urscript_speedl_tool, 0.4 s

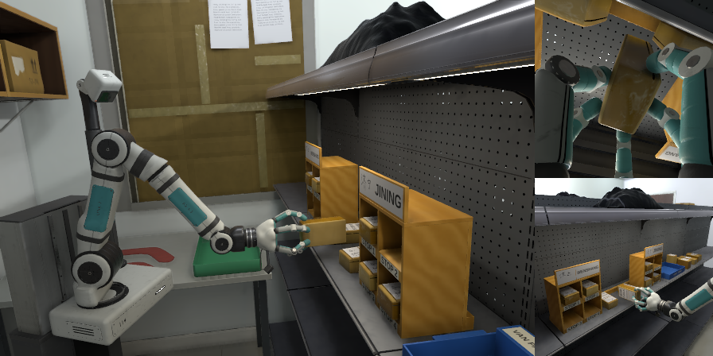R 91 401 1050, 99 1 11, -9 -55 83, 55, tips 0 -32 146, 45 -15 146, 18 25 146, -26 35 146, -30 -10 145. Base. Camera 479, -1 21 98, 100 6 0

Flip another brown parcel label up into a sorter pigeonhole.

speedl(in_tool([-0.020, -0.001, 0.004, 0.20, 0.12, 1.78]), a=5)
rq_move(191)
set_thumb([0.000, 0.000, 0.000])
set_index([0.000, 0.000, 0.000])
set_middle([0.000, 0.000, 0.000])
set_ring([0.004, 0.002, -0.001])
set_little([-0.003, 0.002, 0.001])
set_base([0.000, 0.000, 0.000])
